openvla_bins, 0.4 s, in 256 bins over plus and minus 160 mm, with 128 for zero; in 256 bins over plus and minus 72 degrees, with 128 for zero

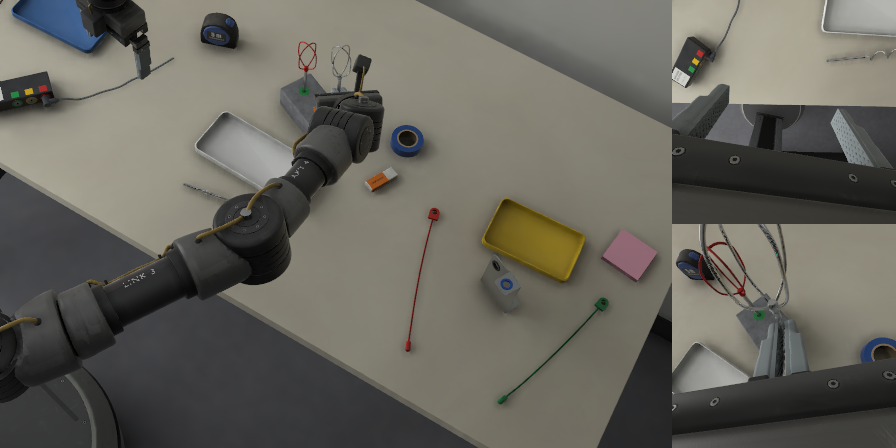R 6 -232 1741, -16 -36 92, 99 -8 14, 5. L -349 -280 1554, -8 47 88, 74 62 -27, 110. Camera 2407, 8 -47 -88

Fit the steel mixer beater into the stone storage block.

128 128 128 128 128 128 0 128 128 128 128 128 128 255
